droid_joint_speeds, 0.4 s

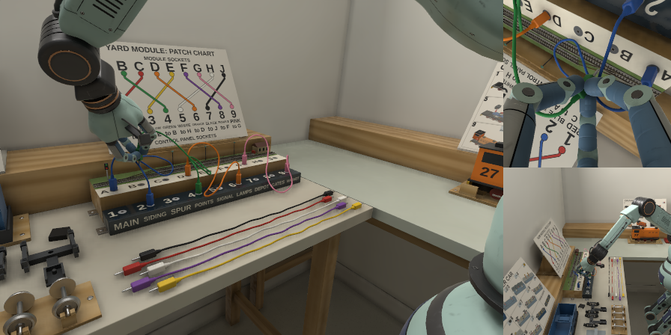R joints -31 40 86 -59 51 -3, 590 190 144, 48 -42 -77, 34 90 -28, 5, tips 0 -12 146, 5 2 145, -11 8 146. Torso joints 271. Base. Camera -39 349 326, 76 -56 -33, -58 -81 4

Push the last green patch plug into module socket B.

[0.00, 0.16, -0.01, -0.17, -0.05, 0.17, 1.00, 0.003, -0.012, 0.006, -0.010, -0.002, -0.006, -0.008, 0.018, 0.009, 0.000, 0.000, 0.000, 0.000]
